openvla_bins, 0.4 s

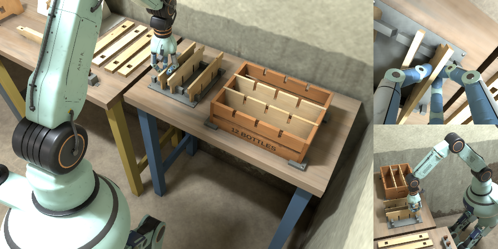R -79 -198 1150, 0 68 73, -84 -40 37, 3, tips 0 -14 146, 7 5 144, -4 5 146. Base. Camera 822, -3 -65 -76

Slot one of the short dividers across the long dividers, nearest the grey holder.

128 126 126 129 130 127 52 128 134 124 122 125 121 134 124 121 128 128 128
